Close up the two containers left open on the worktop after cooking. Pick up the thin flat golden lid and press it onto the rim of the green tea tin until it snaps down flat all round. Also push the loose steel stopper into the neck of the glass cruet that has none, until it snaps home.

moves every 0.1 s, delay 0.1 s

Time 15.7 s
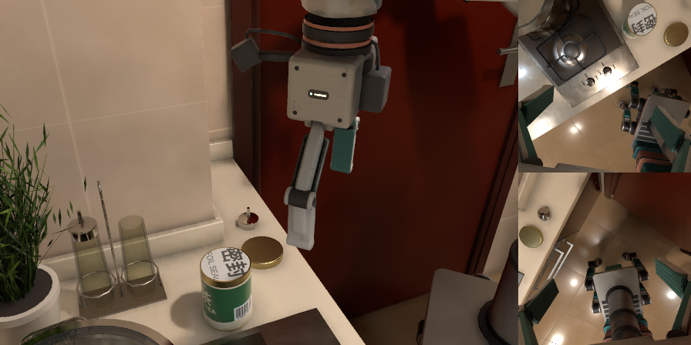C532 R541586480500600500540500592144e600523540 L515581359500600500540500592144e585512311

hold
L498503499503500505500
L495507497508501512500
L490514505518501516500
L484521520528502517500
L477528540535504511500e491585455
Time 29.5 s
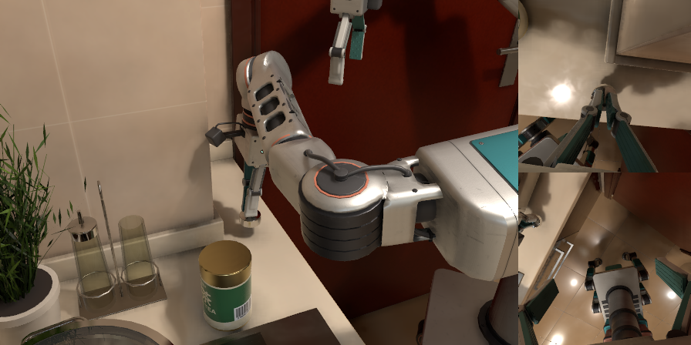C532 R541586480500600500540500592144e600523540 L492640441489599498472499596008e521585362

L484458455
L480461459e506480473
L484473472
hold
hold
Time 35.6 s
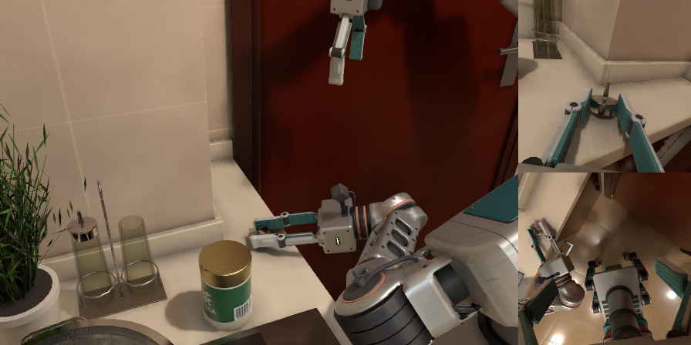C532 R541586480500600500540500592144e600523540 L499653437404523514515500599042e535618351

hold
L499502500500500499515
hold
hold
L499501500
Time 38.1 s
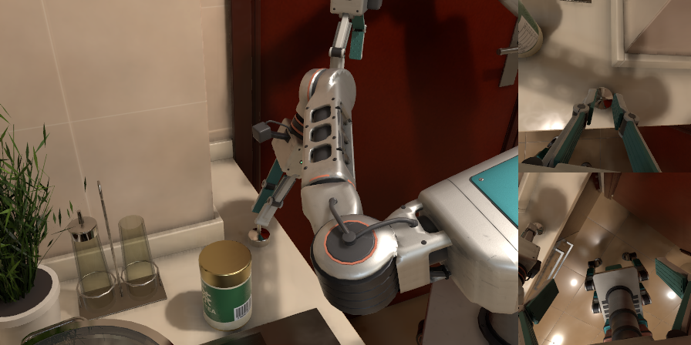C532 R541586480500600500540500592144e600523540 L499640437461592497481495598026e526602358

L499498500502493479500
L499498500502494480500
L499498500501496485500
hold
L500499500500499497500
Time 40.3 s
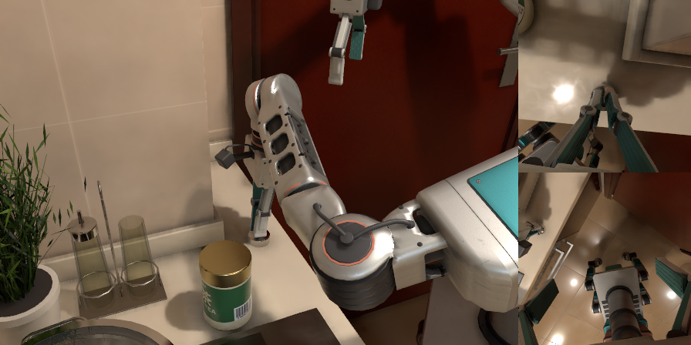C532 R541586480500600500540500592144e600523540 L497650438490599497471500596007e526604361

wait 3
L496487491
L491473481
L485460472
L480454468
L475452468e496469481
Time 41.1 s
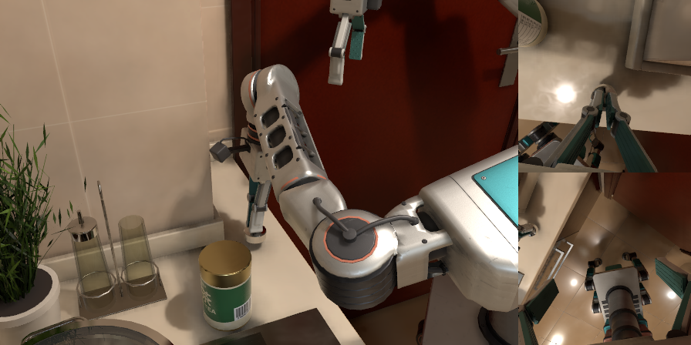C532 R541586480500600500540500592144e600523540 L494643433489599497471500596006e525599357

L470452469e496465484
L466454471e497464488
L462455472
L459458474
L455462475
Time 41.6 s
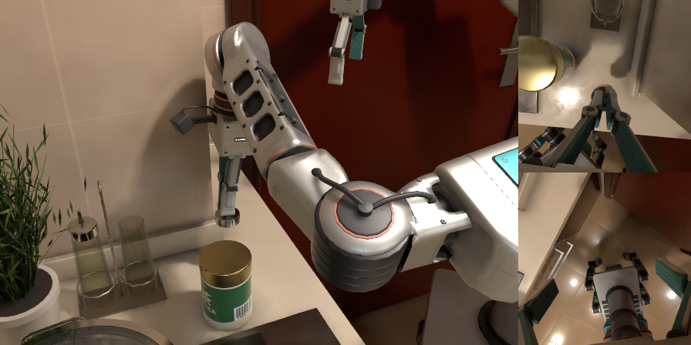C532 R541586480500600500540500592144e600523540 L481622420490599497471500596006e524584350

L452466476e496474509
L449469477
L446473477
L446478478
L452486481
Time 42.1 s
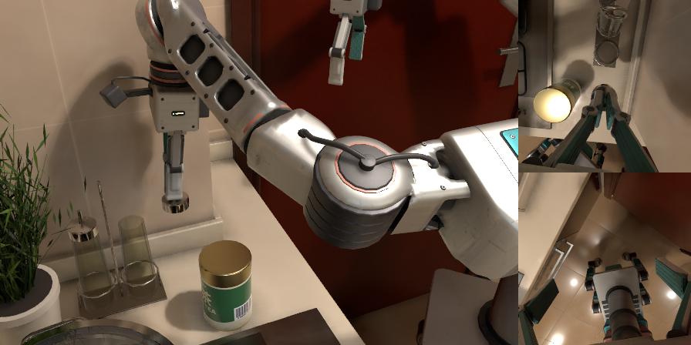C532 R541586480500600500540500592144e600523540 L460608409491600497471500596006e522573355

L462492485
L476496491
hold
hold
L499501500
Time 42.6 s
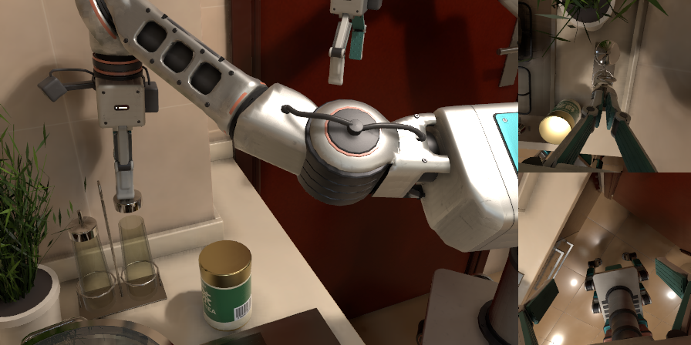C532 R541586480500600500540500592144e600523540 L446603403491600497471500596006e520569366

hold
hold
hold
L501510499
L502519498
L501524498
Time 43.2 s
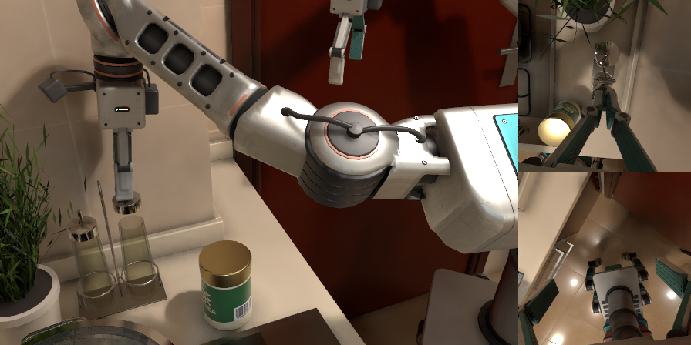C532 R541586480500600500540500592144e600523540 L446605403490599497471500596006e520569366

L500520499
L500516500
L500514500
L500515499
L499519499
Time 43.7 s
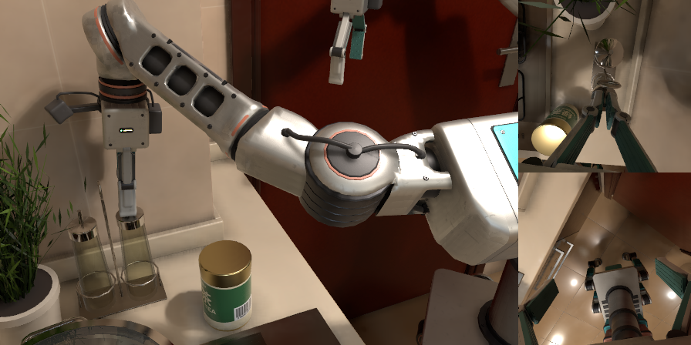C532 R541585480500600500540500592144e600523540 L446611403489599497471500596006e521574363

L499520499
hold
hold
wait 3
L499511499
L499504499
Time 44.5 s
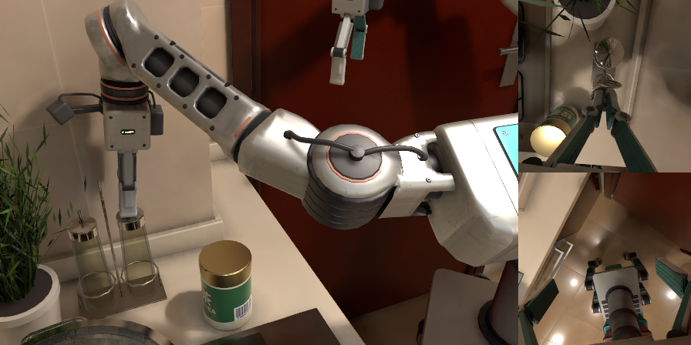C532 R541586480500600500540500592144e600523540 L446612403488599497471499596006e521575363

L499498500
L500493500500500499500
L500492500
hold
hold
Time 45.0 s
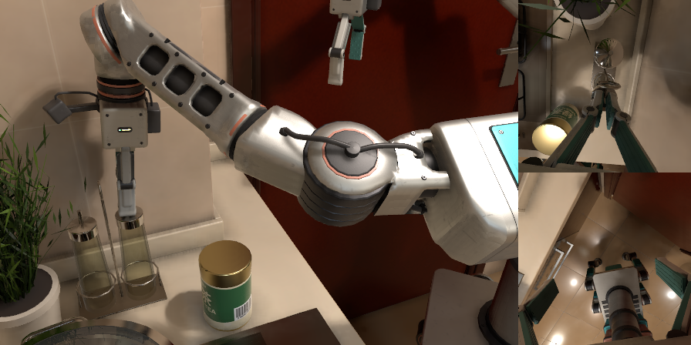C532 R540586480500600500540500592144e600523540 L446611403490599497471500596006e520573364

hold
L500500500
hold
hold
hold
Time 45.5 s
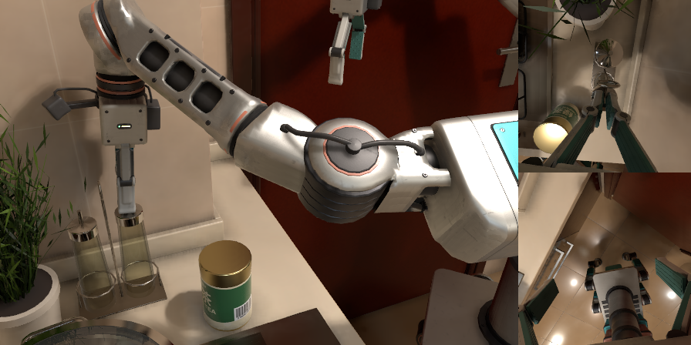C532 R541586480500600500540500592144e600523540 L446610403490599497471500596007e520573364

hold
L500504500
L500508500
hold
L500504500500500500513
hold
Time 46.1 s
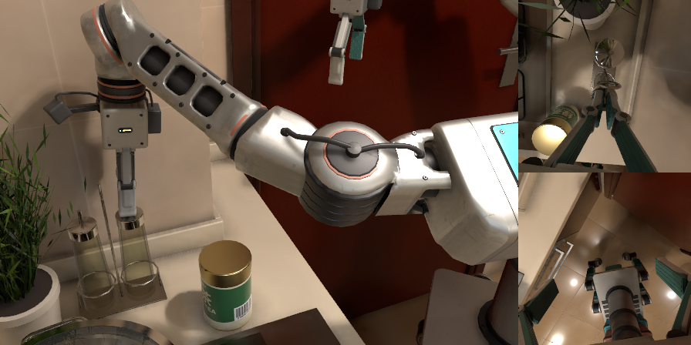C532 R540586480500600500540500592144e600523540 L446612402490599497471500596007e521574363

hold
hold
hold
L500500500
L501497500
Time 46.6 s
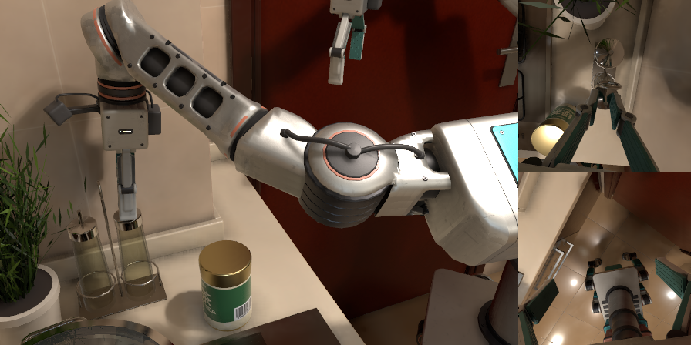C532 R540586480500600500540500592144e600523540 L446612403490599497471500596020e521574363

L502485500
L505472501500500500540
L517464505500500500540
L531465510500500500540
L543474513500500500540e506481470
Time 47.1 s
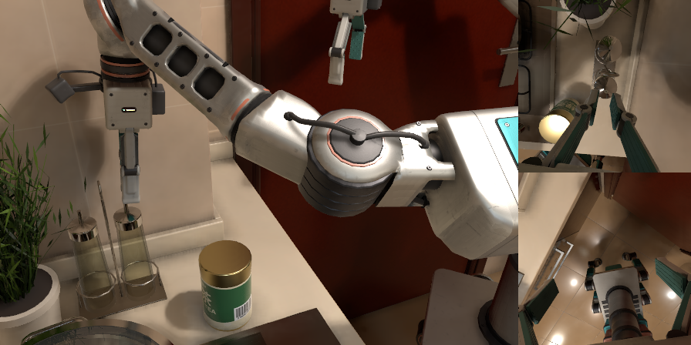C532 R541586480500600500540500592144e600523540 L449602404490599497471500596027e521570363

L548482514500500499532
L545490513
L538494510e507482479
L524497506e505487487
hold
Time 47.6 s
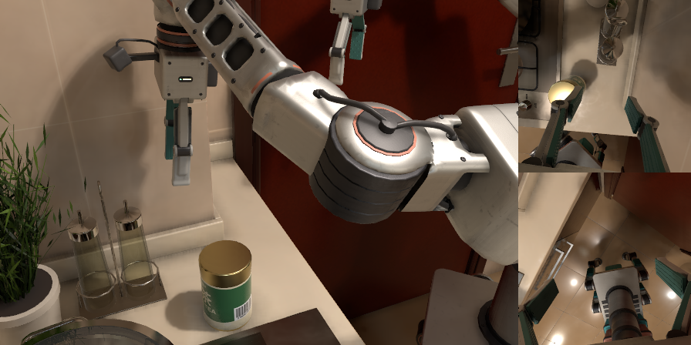C532 R541586480500600500540500592144e600523540 L467596409489599497471500596070e523563351

hold
L501500501500500499500
hold
hold
hold
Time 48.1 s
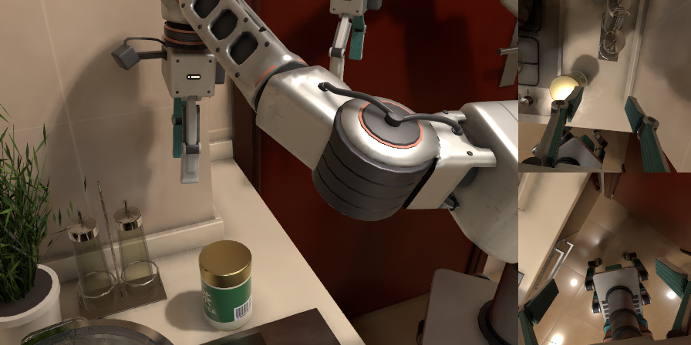C532 R541586480500600500540500592144e600523540 L469595409490599497471500596070e524561350

L499501500
hold
hold
hold
hold
hold
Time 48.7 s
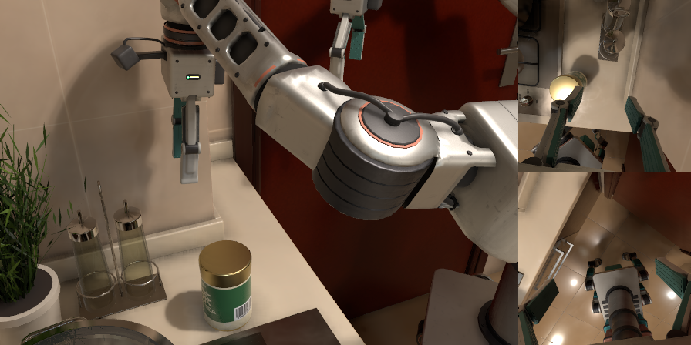C532 R541586480500600500540500592144e600523540 L469595409490599497471500596070e524561350

hold
hold
hold
hold
hold
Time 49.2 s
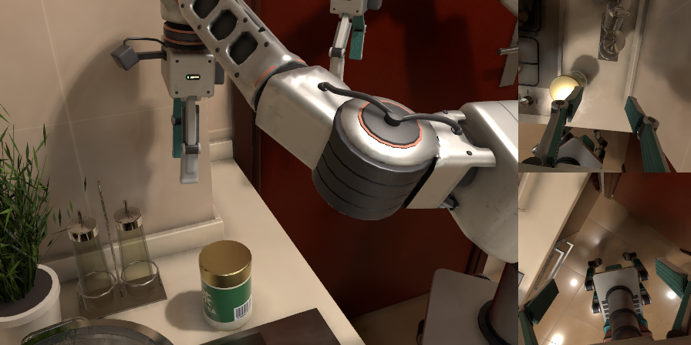C532 R541586480500600500540500592144e600523540 L469595409490599497471500596070e524561350

done
